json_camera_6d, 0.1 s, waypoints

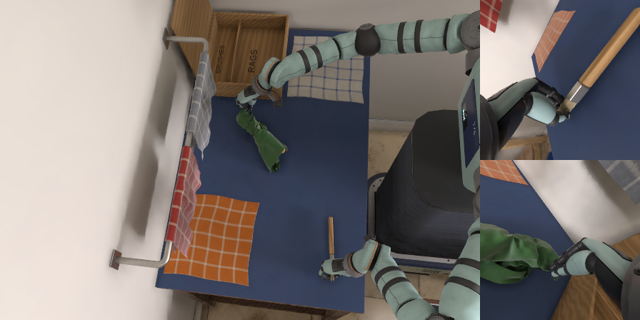R 27 -171 1479, 9 38 92, -99 9 7, 0, tips 10 33 106, 19 38 104, 5 45 107. L 266 333 1294, 11 56 82, 99 1 -14, 6, tips 12 -29 104, 18 -47 104, 4 -47 105. Base. Camera 1364, -9 -38 -92
{"right": {"position": [0.027, -0.171, 1.479], "rotation": [0.054, 0.921, -0.385, -0.994, 0.086, 0.067], "gripper": 0.000, "thumb": [0.010, 0.033, 0.106], "index": [0.019, 0.038, 0.104], "middle": [0.005, 0.045, 0.107]}, "left": {"position": [0.266, 0.333, 1.294], "rotation": [0.088, -0.830, 0.550, 0.990, 0.011, -0.142], "gripper": 0.006, "thumb": [0.012, -0.029, 0.104], "index": [0.018, -0.047, 0.104], "middle": [0.004, -0.047, 0.105]}, "base": [0.000, 0.000, 0.000]}

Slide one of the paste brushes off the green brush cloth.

{"right": {"position": [0.027, -0.171, 1.479], "rotation": [0.062, 0.922, -0.383, -0.993, 0.095, 0.068], "gripper": 0.000, "thumb": [0.015, 0.058, 0.097], "index": [0.016, 0.027, 0.098], "middle": [0.004, 0.034, 0.102]}, "left": {"position": [0.268, 0.334, 1.296], "rotation": [0.066, -0.818, 0.572, 0.994, 0.005, -0.108], "gripper": 0.000, "thumb": [0.014, -0.049, 0.096], "index": [0.017, -0.037, 0.101], "middle": [0.004, -0.038, 0.100]}, "base": [0.000, 0.000, 0.000]}
